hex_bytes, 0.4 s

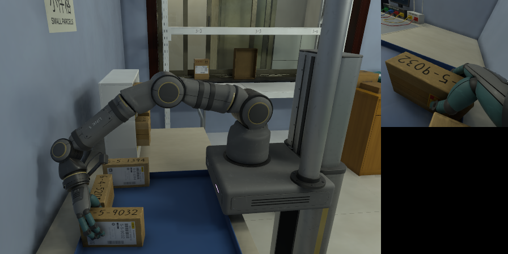R -220 474 564, 50 87 2, 3 0 -100, 39, tips 13 13 104, 18 65 105, 4 65 105. Base. Camera 527, 0 34 94, 100 -1 0

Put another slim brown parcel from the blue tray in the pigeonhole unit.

9707FE5787E8801834B29800800800800800800800800800800800800
